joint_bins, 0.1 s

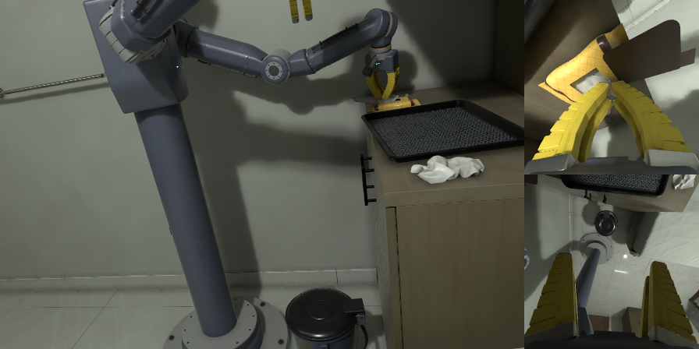R joints 112 54 -86 121 -113 127 -146, 450 -276 1228, 0 0 -100, -17 -98 0, 110. L joints 59 -19 -16 48 43 -140 123, 742 2 938, 10 24 -97, -75 65 9, 0. Camera 269 -1250 1252, 2 93 -37, 98 -9 -18

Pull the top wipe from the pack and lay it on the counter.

128 128 128 128 128 128 128 255 128 129 127 131 131 126 127 1
